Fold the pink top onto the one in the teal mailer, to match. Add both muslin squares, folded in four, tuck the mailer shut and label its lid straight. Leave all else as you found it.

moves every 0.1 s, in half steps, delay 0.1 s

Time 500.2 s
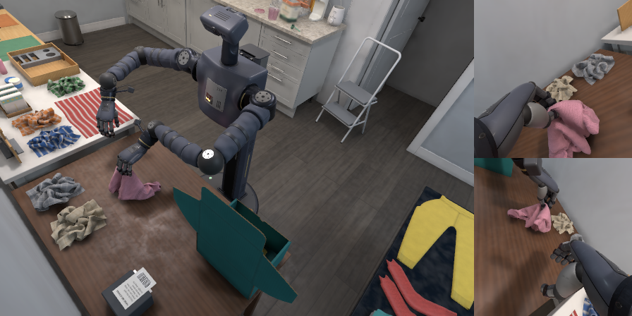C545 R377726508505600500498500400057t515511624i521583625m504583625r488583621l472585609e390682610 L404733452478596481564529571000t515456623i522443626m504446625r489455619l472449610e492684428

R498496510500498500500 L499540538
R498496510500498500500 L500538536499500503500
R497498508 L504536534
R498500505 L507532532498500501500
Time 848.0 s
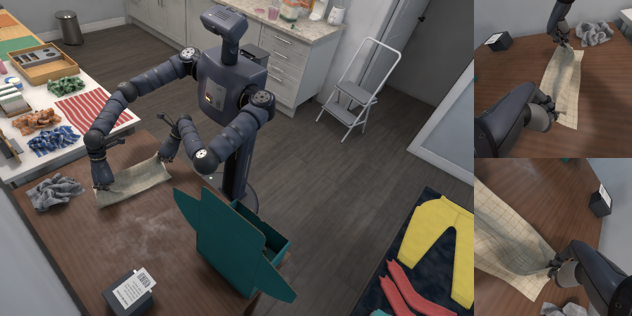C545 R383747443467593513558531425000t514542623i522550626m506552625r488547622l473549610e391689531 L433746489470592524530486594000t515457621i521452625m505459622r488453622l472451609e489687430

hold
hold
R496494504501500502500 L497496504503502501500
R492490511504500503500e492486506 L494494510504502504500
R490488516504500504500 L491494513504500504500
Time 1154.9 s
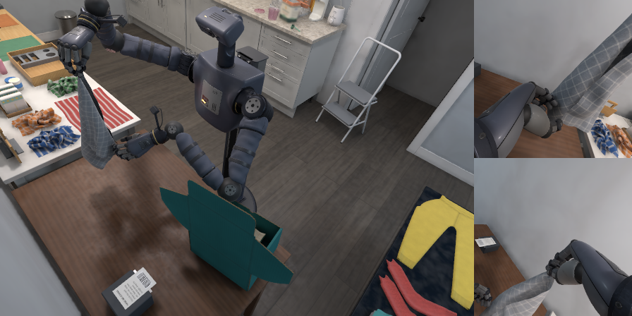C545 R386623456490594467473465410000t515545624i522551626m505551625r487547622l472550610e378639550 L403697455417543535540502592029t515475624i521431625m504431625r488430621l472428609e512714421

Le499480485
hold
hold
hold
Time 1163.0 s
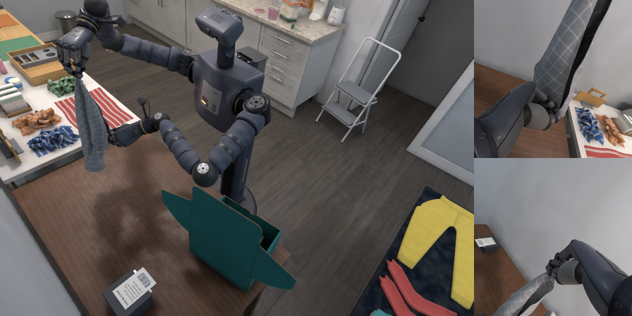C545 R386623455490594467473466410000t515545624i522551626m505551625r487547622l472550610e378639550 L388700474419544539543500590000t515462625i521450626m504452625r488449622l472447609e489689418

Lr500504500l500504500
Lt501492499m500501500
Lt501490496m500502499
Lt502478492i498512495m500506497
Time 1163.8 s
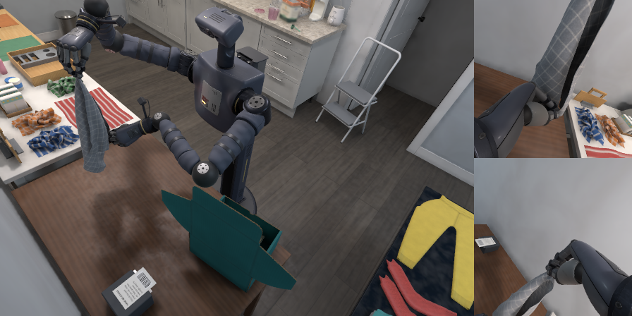C545 R386623455490594467473466410000t515545624i522551626m505551625r487547622l472550610e378639550 L388700474419544539543500590000t514456625i520448626m504453625r488453622l472451609e489689418

R492504515500504496500 L525490478494502496500
R488508526500506491500 L544486462489504492500
R487508531499506489500 L550484457489506488500e551464459
R486508534499508489500 L550482457489506488500e552458460
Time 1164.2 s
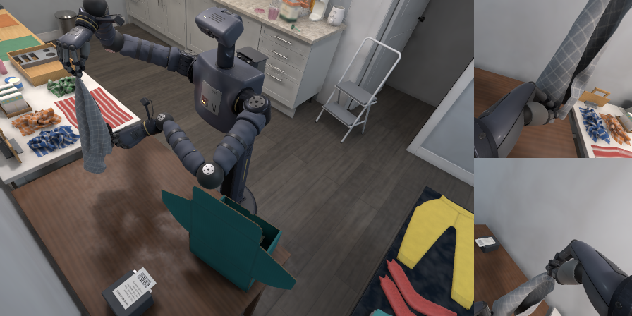C545 R384625459494594467468467411000t515545624i522551626m505551625r487547622l472550610e377641554 L396698467423551538546503589000t514456625i521448626m504453625r488453622l472451609e497683411

R483508533499508489500 L551482459488506490500e553460467
R484510530499506489500 L549482460488504490500e555460468
R488514529499506489500 L546476459488504490500
R489520528500508491500 L545472461487504488500
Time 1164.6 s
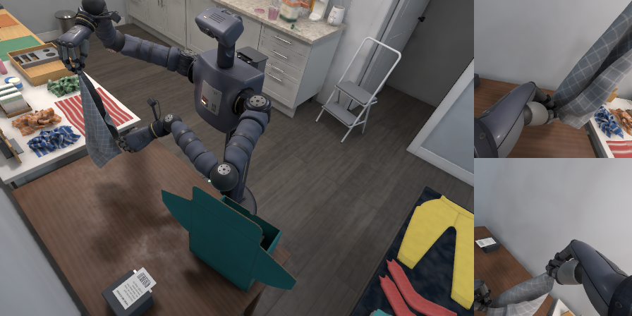C545 R380627466500594466461469414000t515545624i522551626m505551625r487547622l472550610e376644561 L406694458428559536549507587000t514455625i521448626m504453625r488453622l472451609e509675404

R491522527500508491500 L544470462489506488500
R492522524499506489500t504526487 L542468463490506489500
R490522525499506489500 L543468465488504490500e554458486
R492524524500508491500 L543468465488504490500e553454489
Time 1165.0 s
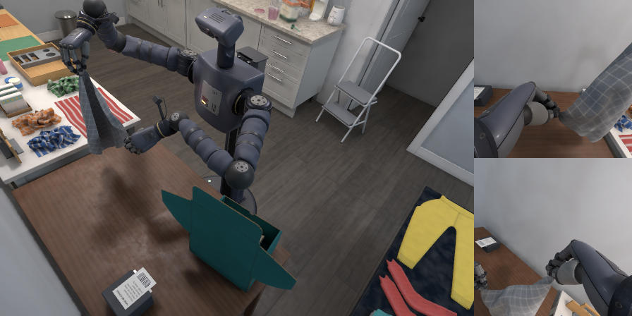C545 R379632471505594465455471416000t515546624i522551626m505551625r487547622l472550610e375647566 L415689450434567534553510584000t514455625i521448626m504453625r488453622l472451609e517668401

R496528522498508492500 L537464468488506490500
R498534519499506489500 L534460469489506488500
R500534518499506489500 L532454470489504488500
R502536517499506489500 L533456472488504490500
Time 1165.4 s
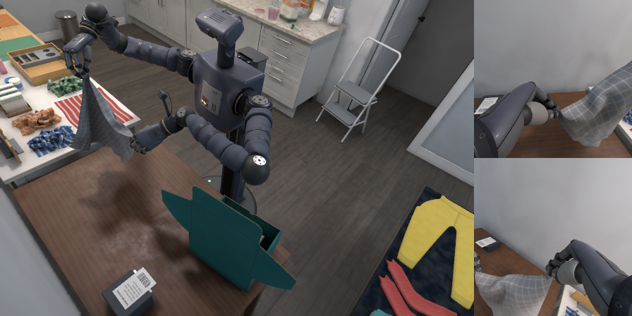C545 R378638475509593464448474419000t515546624i522551626m505551625r487547622l472550610e375652572 L423681443441575530557512581000t514455625i521448626m504452625r488453622l472451609e528659400

R502536517499508489500 L534456474488504490500
R504536516500508491500 L532456475488506490500
R507540510500506491500 L525452478488506490500
R512542505499506489500 L520450481489504488500e514462506
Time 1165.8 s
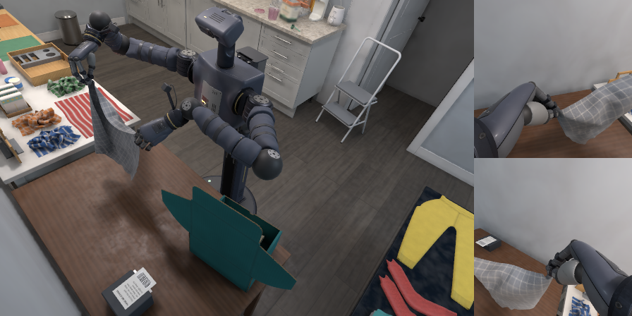C545 R379647479515592463441478422000t515546624i522551626m505551625r487547622l472550610e376657580 L431670437448582524561516578000t513455625i521448626m504452626r488453622l472451609e538651400

R513544504499508489500 L517448485489504488500e511458508
R513544504497508490500 L517450485488504490500
R516544505499506489500 L520450486488504490500
R515538504500506491500 L518454487491504491500
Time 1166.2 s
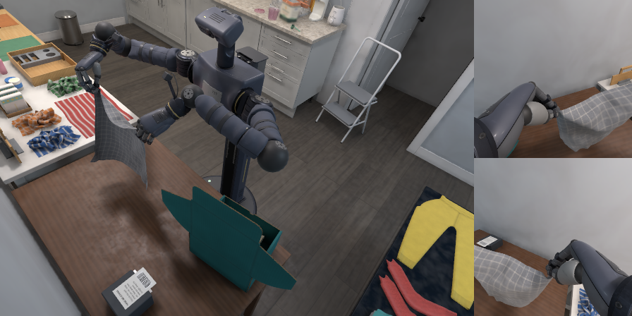C545 R383657480520590461436482426000t515546624i522551626m505551625r487547622l472550610e377662585 L435659433456588518565517574000t513454625i521448626m504452626r488453622l472451609e540643402

R507522501 L510474493495504494500
hold
R500500500
hold
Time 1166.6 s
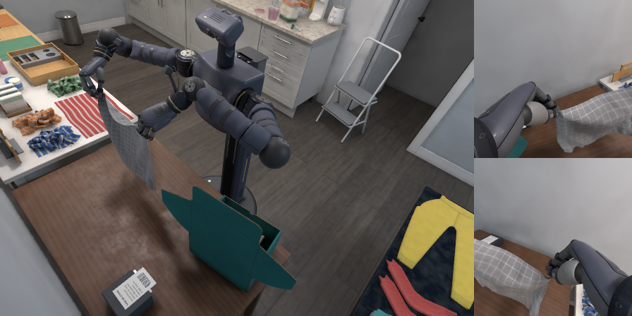C545 R383660480521589460434483427000t515546624i522551626m505551625r487547622l472550610e377663586 L437656432459589517566517573000t513454624i521448626m504452626r488453622l472451609e540642402

hold
hold
L500498500
hold
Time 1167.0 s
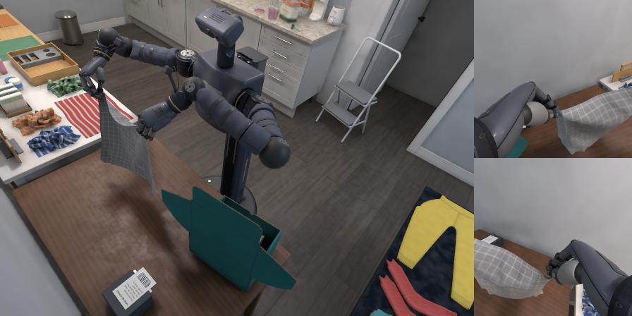C545 R384660480521589460434483427000t515546624i522551626m505551625r487547622l472550610e377663586 L437656432459589517566517573000t513454624i521448626m504452626r488453622l472451609e540642402

hold
hold
hold
hold
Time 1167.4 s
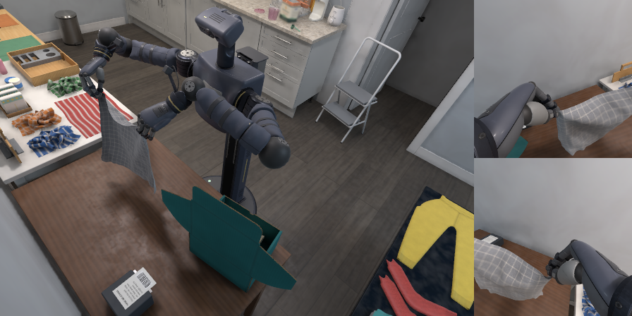C545 R384660480521589460434483427000t515546624i522551626m505551625r487547622l472550610e377663586 L437656432459589517566517573000t513454624i521448626m504452626r488453622l472451609e540642402

hold
hold
hold
hold
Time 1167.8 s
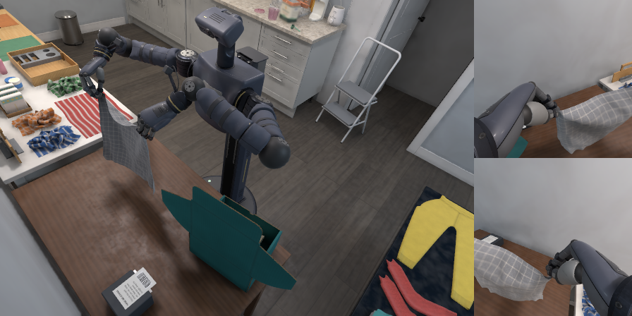C545 R384660480521589460434483427000t515546624i522551626m505551625r487547622l472550610e377663586 L437656432459589517566517573000t513454624i521448626m504452626r488453622l472451609e540642402

hold
hold
hold
hold
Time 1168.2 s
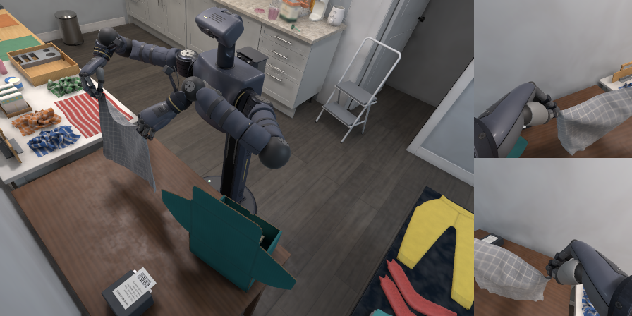C545 R384660480521589460434483427000t515546624i522551626m505551625r487547622l472550610e377663586 L437656432459589517566517573000t513454624i521448626m504452626r488453622l472451609e540642402

hold
hold
hold
R474506475501500502500e494498483 L476508474497498499500
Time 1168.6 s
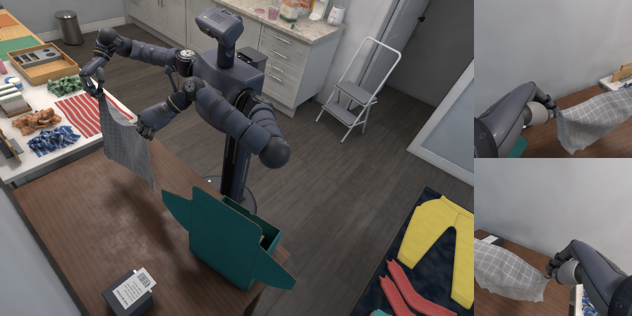C545 R384660480521589460434483427000t515546624i522551626m505551625r487547622l472550610e377663586 L437656432459589517566517573000t513454624i521448626m504452626r488453622l472451609e540642402

R449514452503500505500e488500459 L450516449496498496500
R434520441505502506500l500499500e487504448 L437522438495498494500
R434520439505502506500e489504443 L436522436496498496500
R437516442505502506500e490500445 L440518439494498496500
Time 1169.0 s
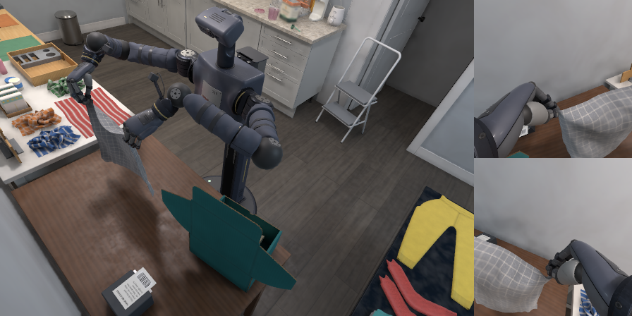C545 R371663468517591463434483427000t515546624i522551626m505551625r487547622l472549610e375663576 L424660420462591514566517573000t513454624i521448626m504452626r488453622l472451609e532643402

R442516447504502507500 L447518444494498496500
R451522455504502507500 L454520454494498496500
R459528463503502505500 L460526460493498495500
R462530465504502504500 L464530464495498494500
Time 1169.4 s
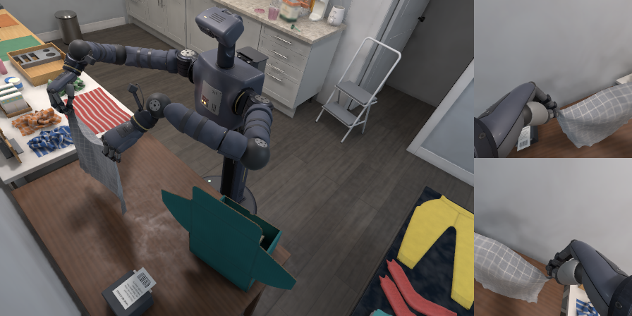C545 R360668458513593466434483427000t515546624i522551626m505551625r487547622l472549610e374664565 L414665409465593509566518573000t513454624i521448626m504452626r488453622l472451609e523645402

R463530467505502506500 L467530465496498496500
R466528468504502507500 L468530467496498496500e473502505
R469530469504502507500 L470530468496498496500
R481530485504502503500 L482528482
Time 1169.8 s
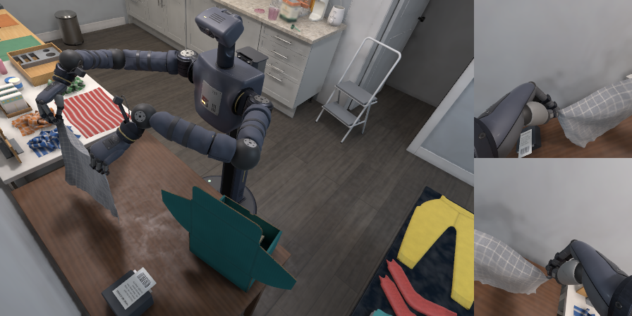C545 R352675451509595470434483427000t515546624i522551626m505551625r487547622l472549610e374665558 L407671402469595506566517573000t513454624i521448626m504452626r488453622l472451609e517646403

R496530500504500498500 L496530497501500497500
R505528506504500498500 L505528506503500496500
R509528509504500498500 L510528511503500496500
R514524515 L515524517
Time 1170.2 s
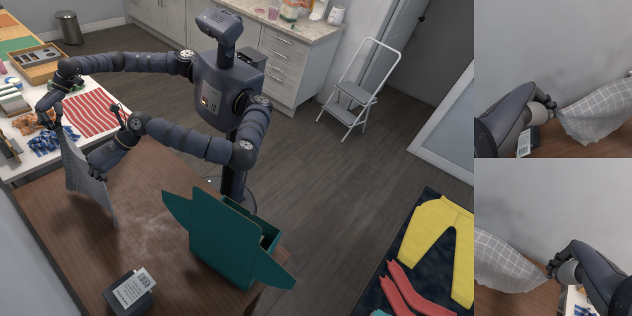C545 R352682452510596472434486426000t515546624i522551626m505551625r487547622l472549610e374668558 L407678402471595507566515574000t513454624i521448626m504452626r488453622l472451609e517649403

R520520521503500496500e499500530 L521520523504500498500
R524516526e499500530 L524516526
R525514528503500496500 L525516528503500496500
R526518529 L525516528503500496500
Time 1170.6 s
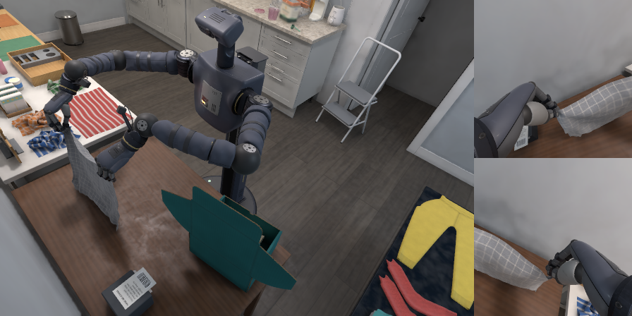C545 R357686457512596474434488426000t515546624i522551626m505551625r487547622l472549610e374669564 L412682407472596509566513574000t514454624i521448626m504452626r488453622l472451609e520650402

R522516527504500498500 L522516527503500496500
R522516527504500498500 L522518527503500496500
R524516526503500496500 L524518526504500498500
R523518524503500496500 L523518524504500498500e513502498
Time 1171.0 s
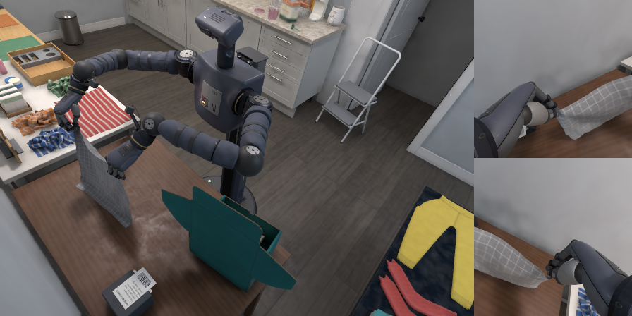C545 R362689463513596476433491426000t515546624i522551626m505551625r487547622l472549610e374670570 L417686413474596511566510574000t514454624i521448626m504452626r488453622l472451609e523652401

R521520523504500498500 L521520523503500496500e513496498
R521524523504498498500 L520522521503500496500e506504499
R519524524503498496500 L520522521503500496500e508508498
R520522521503500496500 L521524523503500496500
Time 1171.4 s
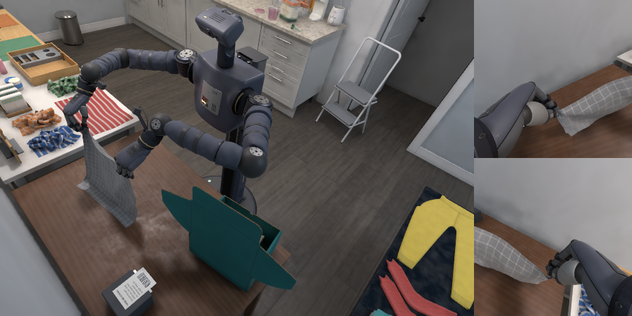C545 R366694468515596478434493425000t515546624i522551626m505551625r487547622l472549610e375671576 L422691418476596512566507575000t514454624i521448626m504452626r488453622l472451609e525653400

R520522521503500496500 L521522523503500496500
R522522522505500497500 L521522523505500497500
R521522523 L520522521
R520524521503500496500 L520524521503500496500
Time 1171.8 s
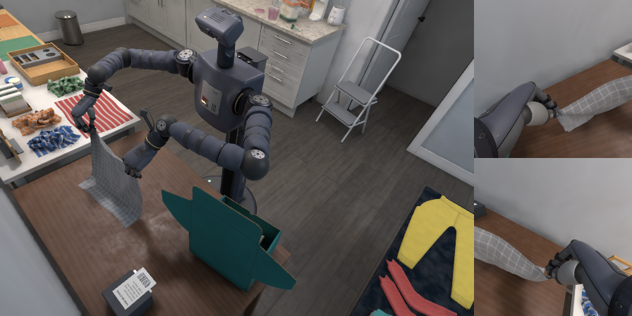C545 R371699473517597480433496426000t515546624i522551626m505551625r487547622l472549610e376673580 L426696423478596515566504575000t514454624i521448626m504452626r488453622l472451609e527655400

R521524523503500496500 L520524521503500496500
R521522523503500496500 L521522523503500496500
R520522521503500496500 L521522523503500496500
R517522521504500496500 L520524521504500496500
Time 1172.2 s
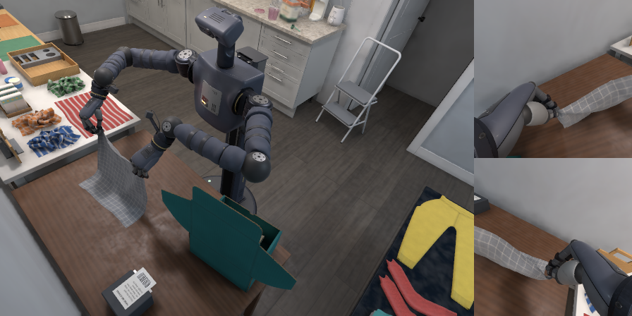C545 R375704478519596482433500426000t515546624i522551626m505551625r487547622l472549610e377674585 L431701428480597517566501575000t514454624i521448626m504452626r488453622l472451609e529657400

R517526521504500496500 L517526521504502496500
R516526519505500497500 L516526519504500496500e502504499
R518526518505500497500 L516526519504500496500e504504500
R518526518504500496500e505502513 L516526519505500497500e505508502
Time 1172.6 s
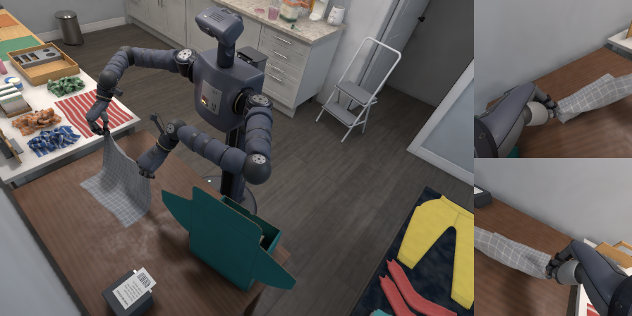C545 R379710482522597485433504426000t515546624i522551626m505551625r487547622l472549610e379675588 L434706432483597520566496575000t514454624i521448626m504452626r488453622l472451609e529658400

R517526521506500495500 L518526518506500495500
R516522519504500496500 L515522517504500496500
R519528520506500495500 L519528520504500496500
R516526519504500496500 L517526521504500496500
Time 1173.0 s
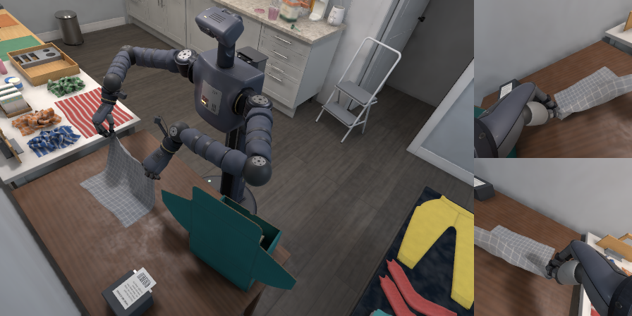C545 R383715487525596489433509426000t515546624i522551626m505551625r487547622l472549610e380675591 L438712437486596524566491574000t514454624i521447626m504452626r488453622l472451609e530661400

R514526520504500496500 L516526519506500495500
R516526519504500496500 L516526519506500495500
R518526518506500495500 L518526518504500496500
R516526519506500495500 L518526518504500496500
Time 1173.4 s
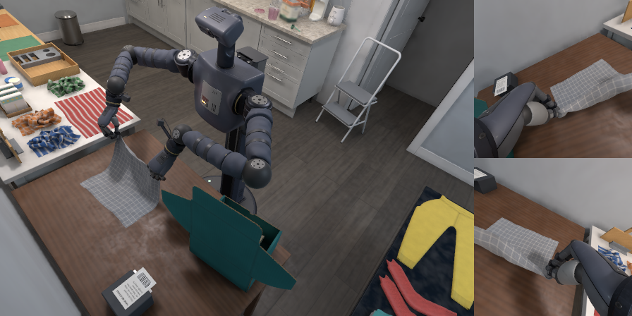C545 R387721491529595493434515427000t515546624i522551626m505551625r487547622l472549610e381676593 L442718441490596527566486574000t514454624i521447626m504452626r488453622l472451609e530664399

R515522517 L515522517505500497500
R510514511502498499500 L508514512
L503504505
R500500500502500499500
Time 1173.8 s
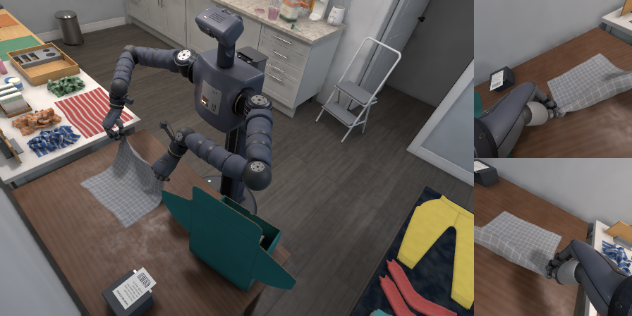C545 R389725493530595495434517426000t515546624i522551626m505551625r487547622l472549610e381676595 L444721443491595530566483574000t514454624i521447626m504452626r488453622l472451609e531666400

L500500500
hold
hold
R496508497501500502500 L498508496498502496500
R494516492502500504500 L497516495497502495500
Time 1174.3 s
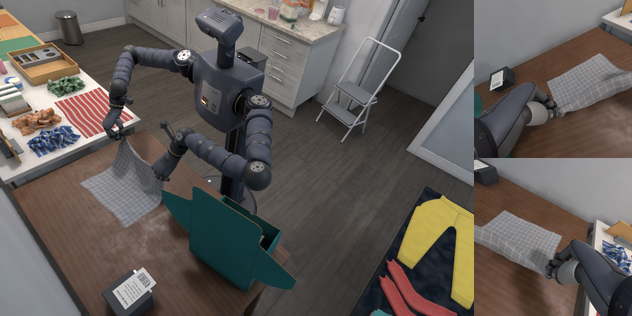C545 R389725493530595495434517427000t515546624i522551626m505551625r487547622l472549610e381676594 L444721443491595529566483574000t514454624i521447626m504452626r488453622l472451609e530666400

R492520488 L496520493497502495500
R489518488504500503500 L494520492
R481514480504500504500 L487516482498500496500e487498502
R474512471503502505500 L477512471496498496500e482492500
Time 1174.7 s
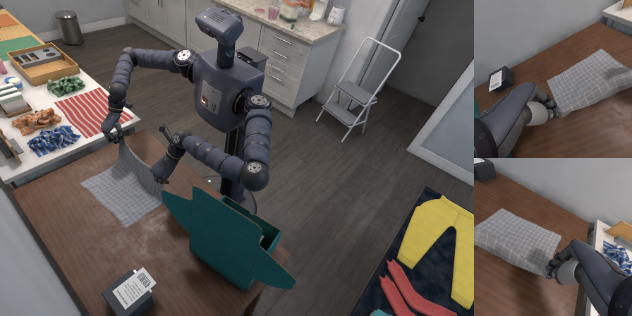C545 R387729491528596498434518427000t515546624i522551626m505551625r487547622l472549610e380678590 L443726441495596528566482573000t514454624i521447626m504452626r488453622l472451609e528667400

R469510466502502504500 L471510465496498496500
R467510465504502503500 L469510466498498496500
R467508465502504504500 L469508466496498497500
R471510465502504504500 L472510467496496497500
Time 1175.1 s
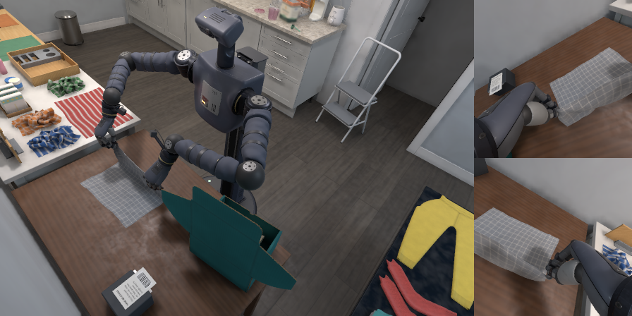C545 R379731483526597499432517428000t515546624i522551626m505551625r487547622l472549610e378681582 L437728434497597526564482574000t514454624i521447626m504452626r488453622l472451609e524666400

R473514469502502504500 L475516468
R474520471502502504500e495502467 L477522471497498499500
R475524472501504502500e496504470 L477526471497496499500
R475522472501504502500 L475526472499496498500
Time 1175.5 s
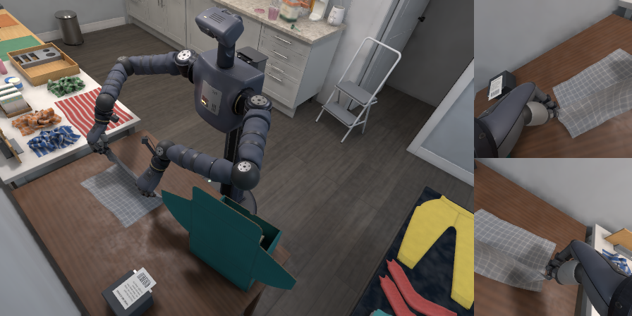C545 R373735477524597500431517430000t515546624i522551626m505551625r487547622l472549610e377683574 L431732427498597524562482576000t514454624i521447626m504452626r488453622l472451609e520668401

R478522473 L475526472499498498500
R478522473501502502500 L477526471497496499500
R476522474502504504500 L478524473497496499500e476504505
R478522473502504504500 L478524473499496498500
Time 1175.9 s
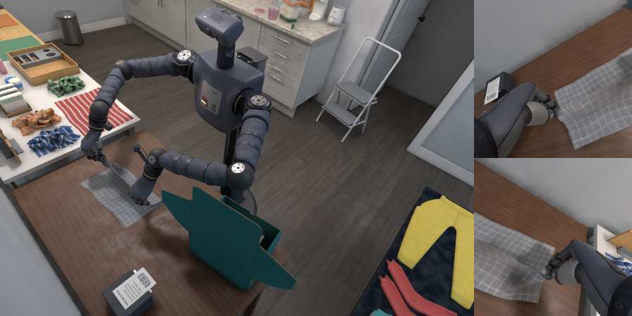C545 R369739472523597501429517431000t515546624i522551626m505551625r487547622l472549610e377685569 L427737422499597523561482578000t514454624i521447626m504452626r488453622l472451609e517671402

R478522475503504501500 L477526476499498498500
R479524477 L480530479499498498500
R482526478503504501500 L482530478501496497500
R483526479503504501500 L482530478500496496500
